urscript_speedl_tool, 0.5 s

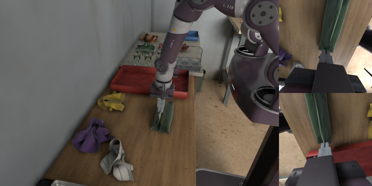R 128 526 853, -4 100 0, -98 -3 22, 2. L 86 534 690, -3 100 3, 98 3 -22, 2. Base. Camera 1419, -1 55 84, 100 2 0

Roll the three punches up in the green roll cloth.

speedl(in_tool([0.003, -0.107, 0.035, -0.22, 0.04, 0.00]), a=5) # right
rq_move(255) # right
speedl(in_tool([-0.003, 0.096, 0.034, 0.19, 0.11, 0.00]), a=5) # left
rq_move(255) # left
set_base([0.000, 0.000, 0.000])
